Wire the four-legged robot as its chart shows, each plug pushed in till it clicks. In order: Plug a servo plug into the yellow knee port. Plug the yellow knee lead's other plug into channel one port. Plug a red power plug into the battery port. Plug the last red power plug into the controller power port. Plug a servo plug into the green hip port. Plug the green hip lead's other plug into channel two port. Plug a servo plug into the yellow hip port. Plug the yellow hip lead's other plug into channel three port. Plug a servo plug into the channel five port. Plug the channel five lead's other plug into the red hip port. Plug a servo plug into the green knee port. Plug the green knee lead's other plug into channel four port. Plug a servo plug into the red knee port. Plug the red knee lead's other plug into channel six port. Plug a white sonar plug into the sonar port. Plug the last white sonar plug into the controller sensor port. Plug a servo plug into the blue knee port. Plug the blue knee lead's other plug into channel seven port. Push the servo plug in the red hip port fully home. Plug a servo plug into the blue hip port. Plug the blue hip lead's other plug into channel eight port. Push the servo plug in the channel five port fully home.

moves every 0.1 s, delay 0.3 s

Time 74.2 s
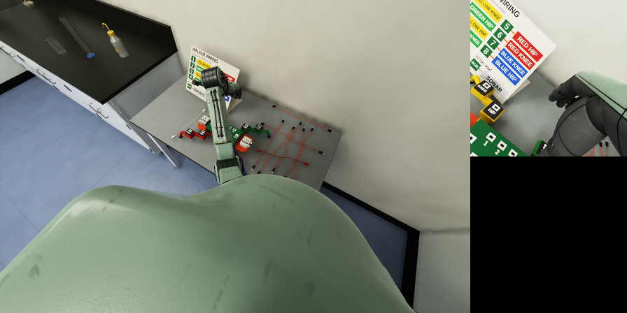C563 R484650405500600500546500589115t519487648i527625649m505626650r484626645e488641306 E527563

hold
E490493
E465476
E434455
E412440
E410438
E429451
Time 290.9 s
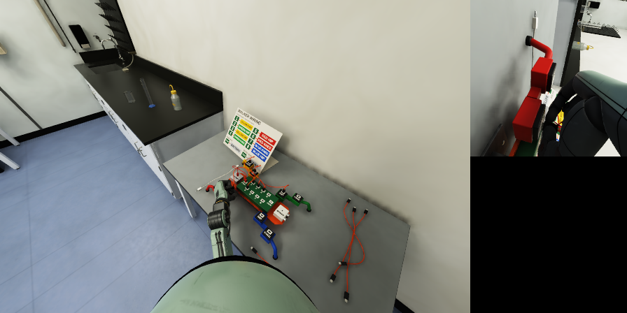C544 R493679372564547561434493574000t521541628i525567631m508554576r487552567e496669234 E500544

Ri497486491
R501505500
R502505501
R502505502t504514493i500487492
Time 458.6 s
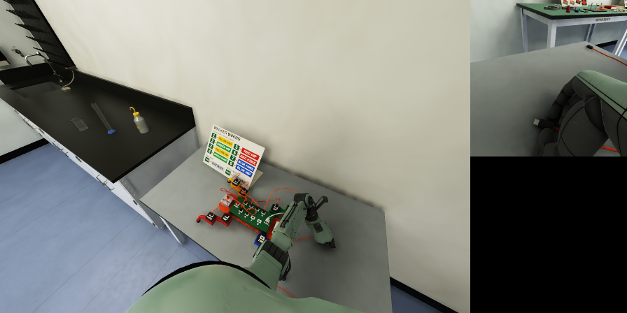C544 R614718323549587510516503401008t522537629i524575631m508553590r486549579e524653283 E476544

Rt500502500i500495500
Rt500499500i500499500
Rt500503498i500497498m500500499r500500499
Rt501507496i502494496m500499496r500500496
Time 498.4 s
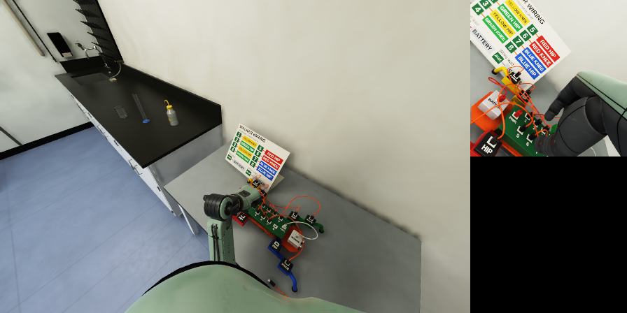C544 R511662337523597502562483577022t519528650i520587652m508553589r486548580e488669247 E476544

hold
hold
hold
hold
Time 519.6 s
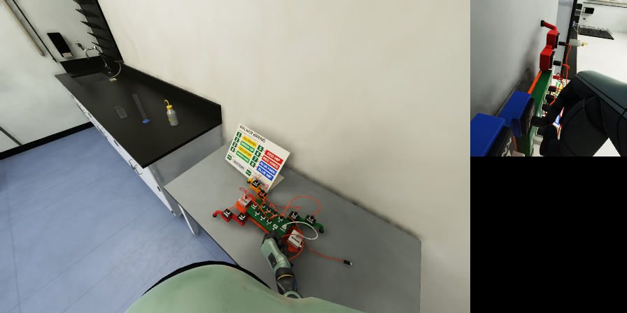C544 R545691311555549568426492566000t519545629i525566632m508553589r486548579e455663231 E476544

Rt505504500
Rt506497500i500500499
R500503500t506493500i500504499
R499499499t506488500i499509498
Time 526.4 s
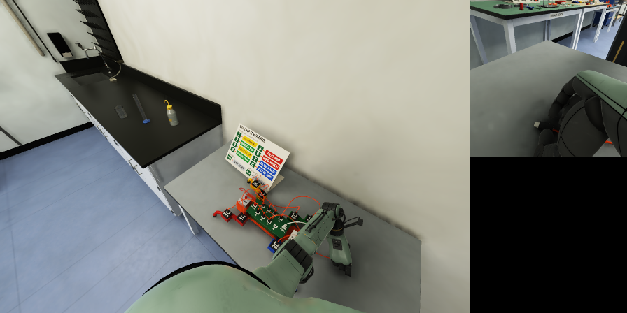C544 R624716293547587484463503407011t522535629i523578631m508553589r486548579e540646281 E476544

Rt500501499i500497499m500500499r500500499
Rt500504498i500495498m500500496r500500496
Rt500507497i501492497
Rt501508497i502491497m500500496r500500496
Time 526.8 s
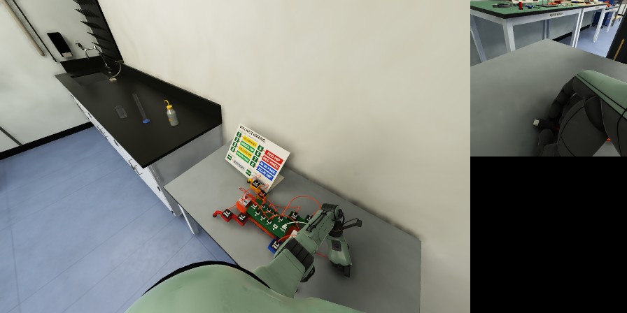C544 R624718293547587484463503407011t522534629i524578630m508553589r486548579e541645282 E476544

Rt500507498i501493498m500500496r500500497
Rt501506499i501495499m500500496r500500497
Rt500504499i500496499m500500496r500501497
Rt500503499i500496499m500500496r500501497
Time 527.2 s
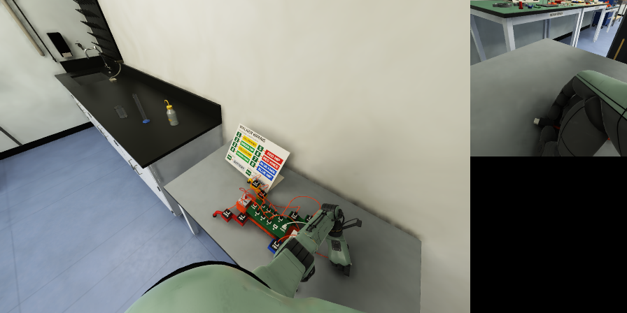C544 R624718293547587484463503407002t523540626i525570627m508553585r486549576e541645281 E476544

Rt500504499i501495499m500500496r500501497
Rt500505498i501494498m500500497r500501497
Rt500507498i501493497m500501498r500501497
Rm500501498r500501498
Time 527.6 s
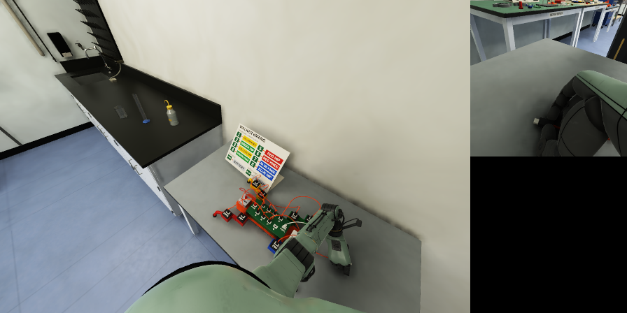C544 R624718293547587484463503407000t523542627i525570628m508553580r486550572e541645281 E476544

Rt501508497i502491496r500501499
R500499500i502491497
R498492500
R496483501t501506498i501494497
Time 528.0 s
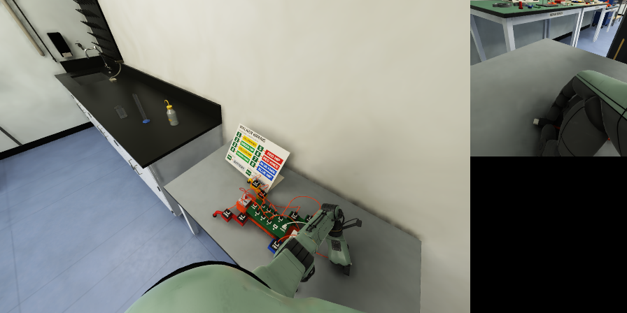C544 R624718293547587484463503407001t522542627i525570629m508554576r486551568e541645281 E476544

R494479501502496502500t500503499i500497498
R493479500503491504500t500504499i500496498
R493479500504489505500t500505498i500495497
R493480500504487505500t501506498i501494497
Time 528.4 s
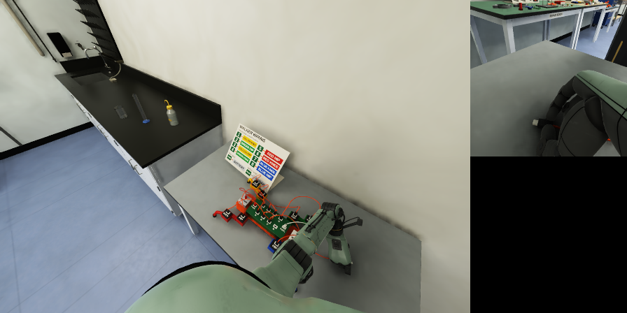C544 R623714293547587484463503407001t523542627i525569630m508554576r486551568e539647280 E476544

R492481499504484504500t501507497i501493496
R492481499505482504500
R491478499505478506500t501508497i501492496
R491475499504474507500
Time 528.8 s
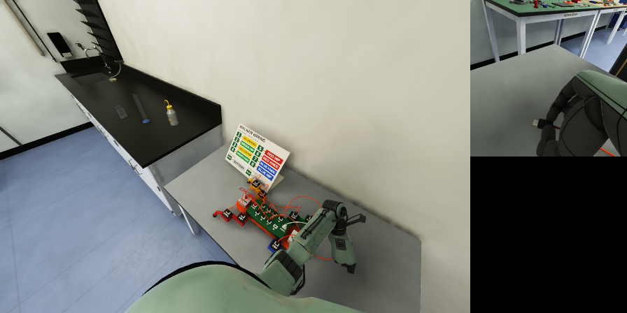C544 R620705294542591497478507403001t522541628i525569630m508554576r486551568e531654274 E476544

R491474499503471507500
R491474500502470507500
R492474501502470506500
R493475502501470505500
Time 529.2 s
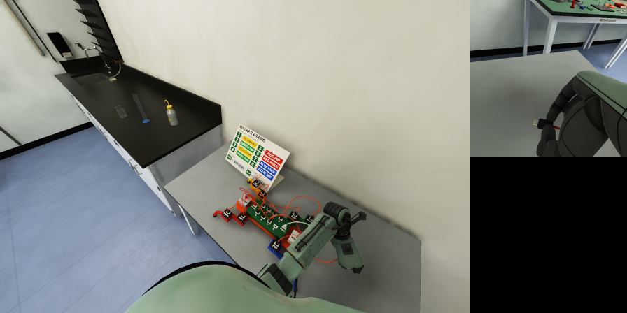C544 R616695295532593516511514402001t522542628i524569630m508554576r486551568e523660266 E476544

R493476502501470505500
R494477503501469504500
R494478503501469502500
R493479504501470501500
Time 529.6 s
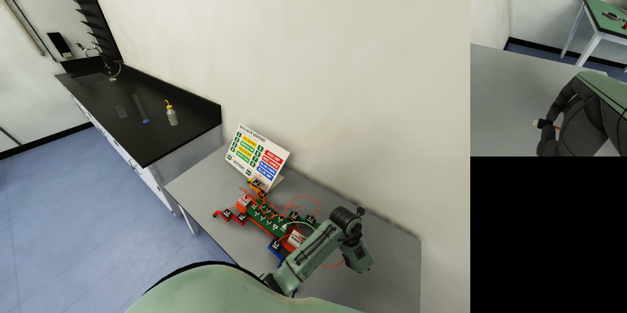C544 R611684296512595529552519417001t522542628i524569630m508554576r486551568e520663260 E476544

R492480506502470500500
R491482507502469499500
R490485508502469499500
R489486510503470498500
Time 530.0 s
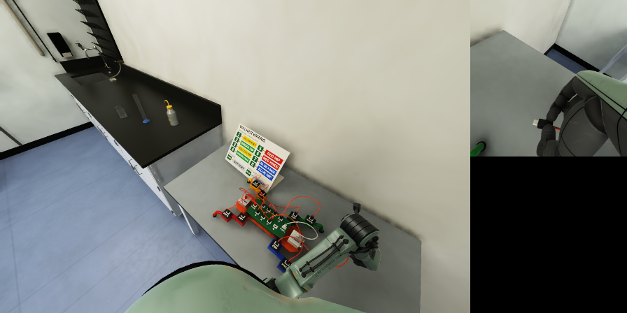C544 R607674298493595531583522450001t522542628i524569630m508554576r486551568e521663257 E476544

R488487511504470498500
R486490511504469498500
R485492511503470496500
R484493513503470496500
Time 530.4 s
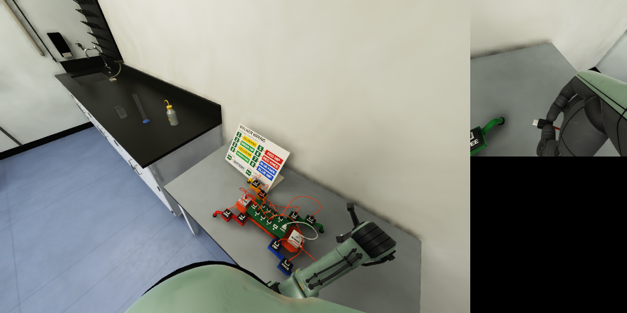C544 R602667301482594528598521494001t522542628i524569630m508554576r486551568e523663255 E476544

R483494514504470496500
R483496514504470495500
R482497514503471493500
R481497515504471492500
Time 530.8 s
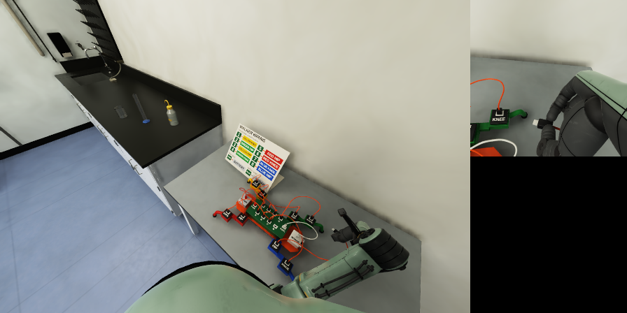C544 R596663306475594521590515540001t522542628i524569630m508554576r486551568e524662254 E476544

R479497515504471491500
R479496515504472490500
R478496515504473489500
R477496515505473489500t502507498
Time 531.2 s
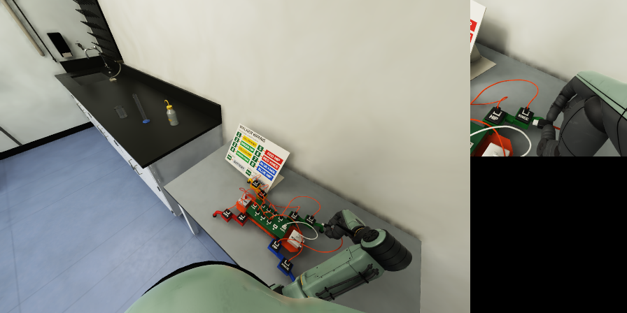C544 R588661312478596515564503577001t522542628i524569630m508554576r486551568e524662254 E476544

R475496515505473488500
R475496514505473486500
R474497514505474485500
R473498513505475485500
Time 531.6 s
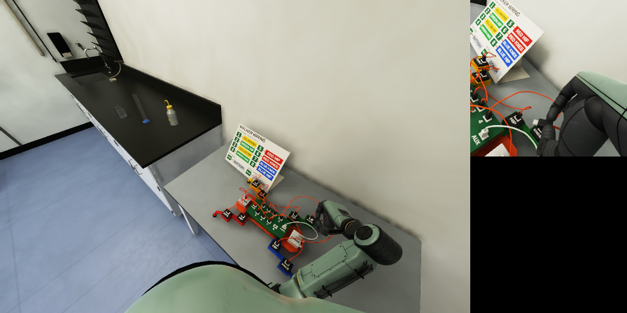C544 R579659319489599513525490596001t522542628i524569630m508554576r486551568e523663255 E476544

R471500511507477483500
R470502509510479482500
R470505507513481480500
R471509505514483479500
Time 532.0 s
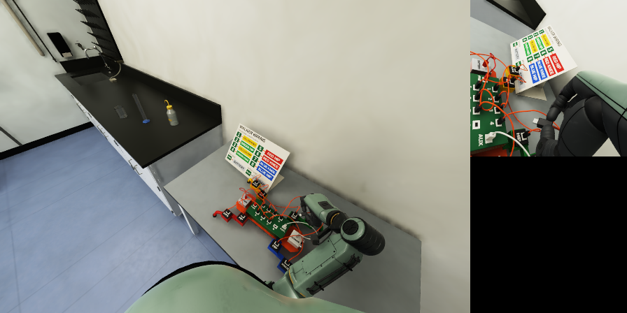C544 R568658326506598519482482597001t523542629i524569630m508554576r486551568e519664256 E476544

R473514502514485479500
R475518500514486479500
R478521498513488480500
R481523497512490480500
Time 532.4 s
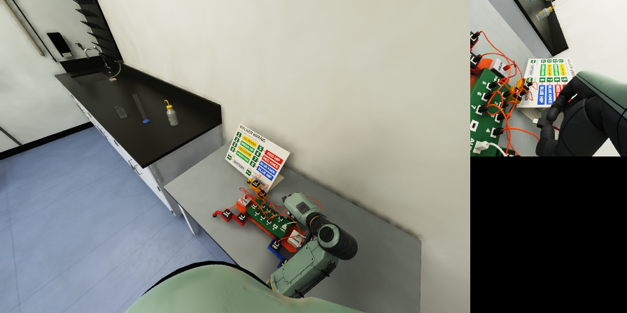C544 R556659330527587540449478583001t523542629i524569630m508554576r486551568e503668249 E476544

R483525497511491481500
R484531497510492482500t500506497
R486536497509493484500t500504498i501495497
R491535498506496491500t500505498i501494497
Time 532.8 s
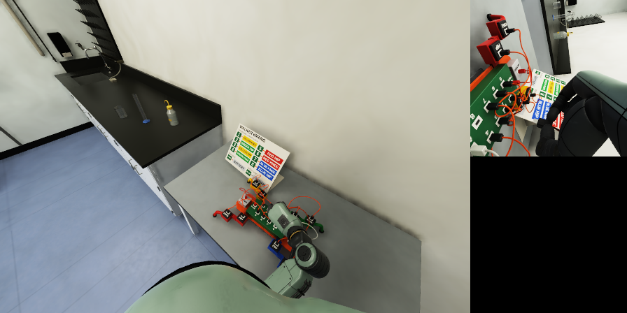C544 R547667331542566562428483567000t523542629i524569630m508554576r486551568e482669236 E476544

R497530499502499497500t500503499i501496498
R500517500m500500501
R500506500r500500501
hold
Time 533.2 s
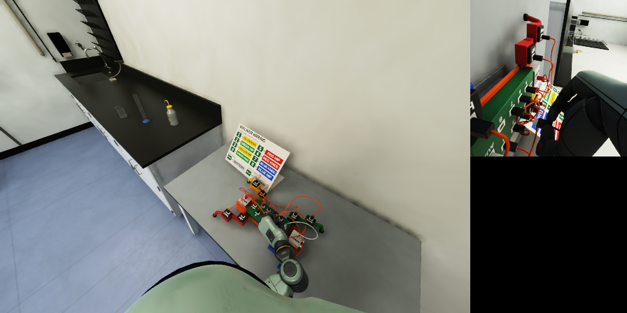C544 R541681330548547574419492558001t523541629i524569630m508554576r486551568e469666227 E476544

Rm500500501
hold
R505501499500502500500m500500501
R509502498501504499500
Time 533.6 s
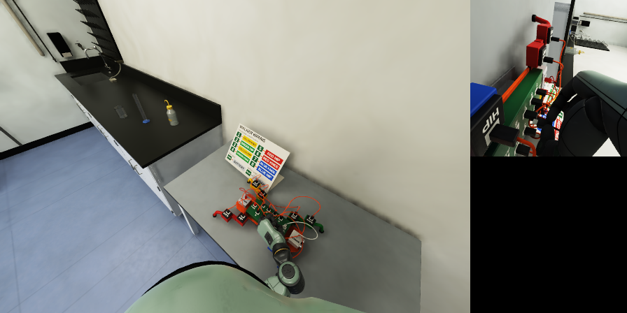C544 R541686330549547574419492558001t523541629i525569630m508554576r486551568e468666226 E476544

R510503497502505499500
R509504497501505499500
R505505498
R502507500
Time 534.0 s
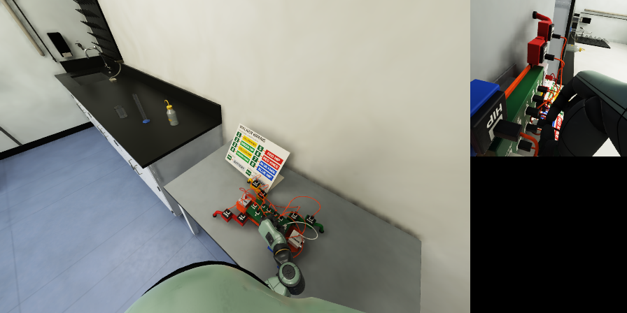C544 R543686330551546572421492561001t523541629i525569630m508554577r486551569e467666226 E476544

R501507500
R500505500501500500500
R499504500
R500504500i500497499
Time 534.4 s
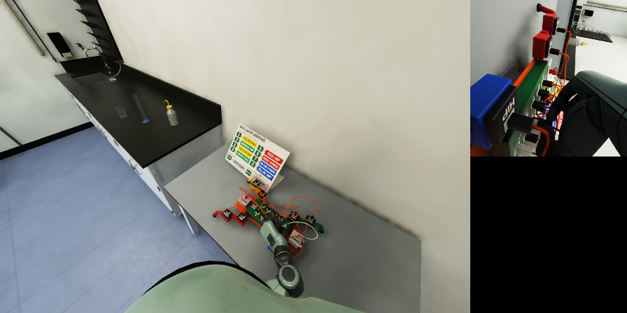C544 R546688329555545570424492564001t523541629i525569630m508554577r486551569e467666226 E476544

R500503500
R500503500
R500503500
R500502500t500505498i501495498
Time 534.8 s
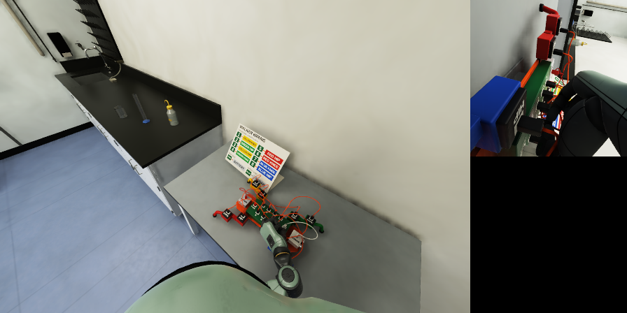C544 R546690329554545571424492564001t523541629i525569630m508554577r486551569e466666226 E476544

R500502500t500506498m500500499
Rt501507497i501494497r500500499
Rt501507497i501493497
Rt501508496i501492496m500500499
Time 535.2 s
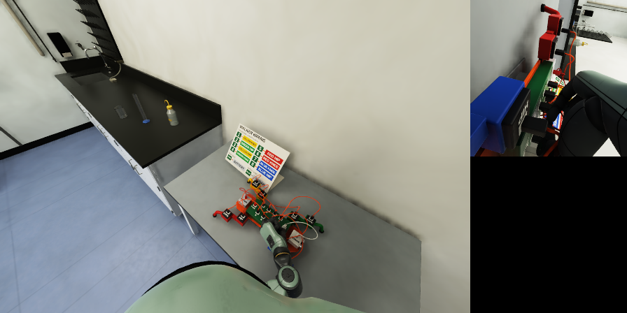C544 R546691329554545571424492564001t522541629i524569631m508554577r486551569e466666226 E476544

Rt502509496i502491496
R500503500t502510495i502490495
R500504500
hold
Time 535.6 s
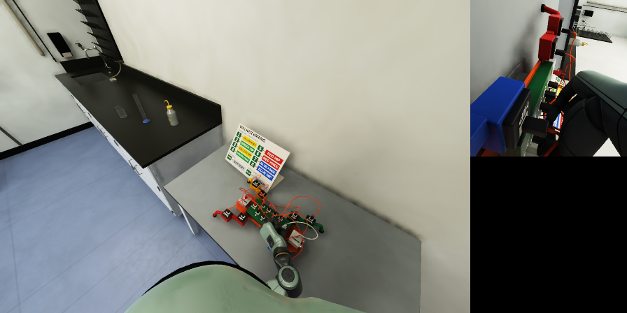C544 R546691329554545571424492564000t522542629i524569631m508554576r486551568e466666226 E476544

hold
hold
hold
R501504500500497500500
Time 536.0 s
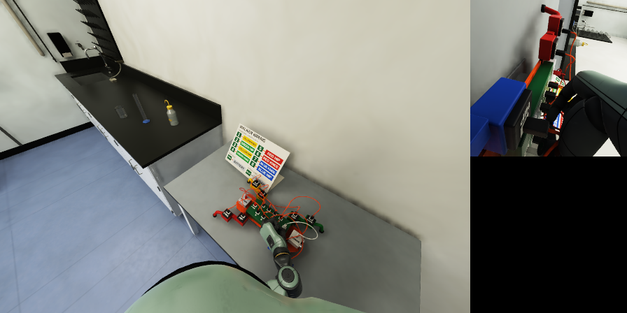C544 R546692329554545571423492564000t521542628i524569631m508554576r486551568e466666226 E476544

R501504500500494500500t502510495
Ri502489494
hold
hold
hold
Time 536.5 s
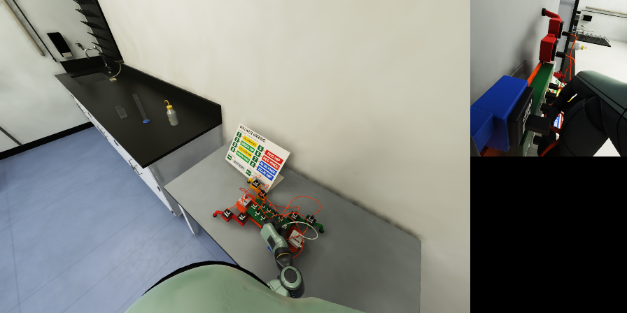C544 R546692329551545573421492560000t521542628i524569631m508554576r486551568e468666228 E476544

hold
R501503500t502511495
R500505500t503512495i503488494
hold
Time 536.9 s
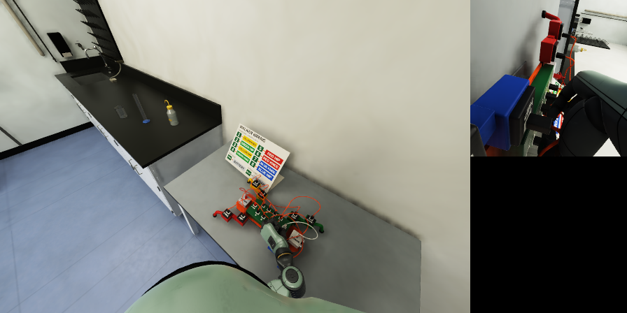C544 R546692329550545574420492560000t521542628i524569631m508554576r486551568e468667228 E476544

hold
hold
hold
R500501500t503510495m500500501r500500501
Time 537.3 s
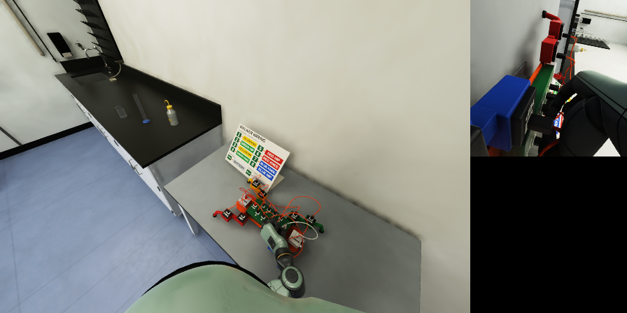C544 R546693329550545574420492560000t521543628i526569631m508554576r486551568e468667228 E476544

R500499500t502503498i499494496m500499506r500498505
R500499500t502496500i499503498m500501509r500499506
R499498499t501494500i498507499m500499511r500497509
R494495493t501494500i498508500m500499508r500499508
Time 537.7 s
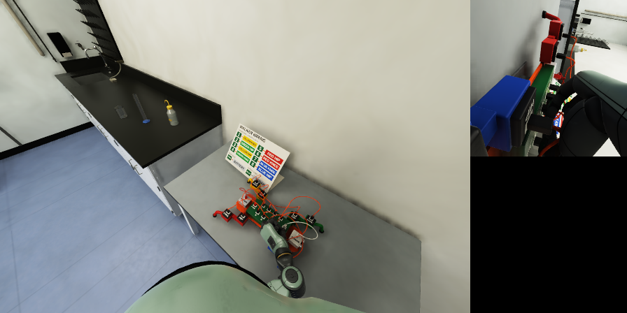C544 R545692329550545573420492560000t521543628i527569631m508554576r486551568e468667228 E476544

R489489487500500501500t501495501i498505501
R489478488497500502500i499501501r500500502
R493470493493499504500t500500501
R497475498487500509500t500501500i500499500
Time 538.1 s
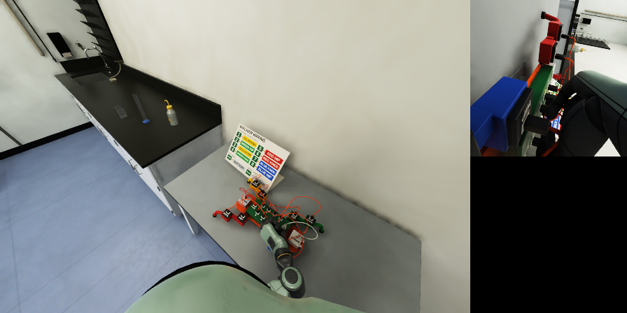C544 R544691328550545574420492560006t522538628i525575630m508552588r486548578e466666227 E476544

R501484502482502512500
R503488504480505512500
R502490504479509511500
R502490505479513510500
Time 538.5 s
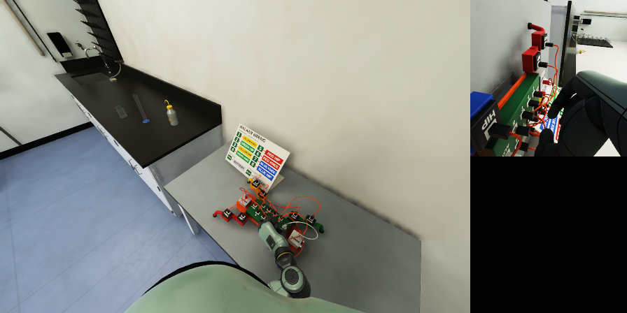C544 R541681324546557568421492560009t522536629i524576631m508552589r486548580e468666228 E476544

R502490505480517509500
R502491505481521508500
R503491506484525506500
R503492506487527504500
